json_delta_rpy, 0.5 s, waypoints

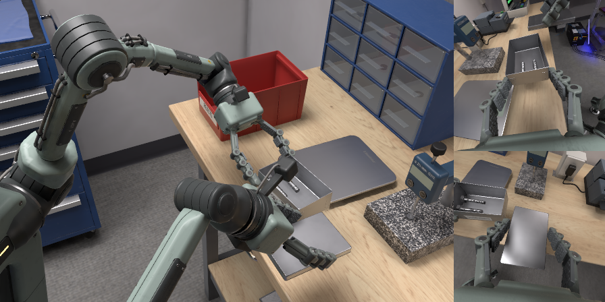R 599 214 148, 48 52 -71, 73 -68 0, 83. L 496 385 103, 71 -51 -48, -58 -81 0, 79. Camera 632 -253 729, -26 70 -67, 94 34 0

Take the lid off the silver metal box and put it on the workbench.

{"right": {"position": {"x": 82.5, "y": 18.5, "z": -71.4}, "rotation": {"roll": 0.2, "pitch": -0.2, "yaw": -18.9}, "grip": 0.57}, "left": {"position": {"x": 31.9, "y": 60.2, "z": -1.8}, "rotation": {"roll": 0.0, "pitch": -0.4, "yaw": 34.5}, "grip": 0.57}}
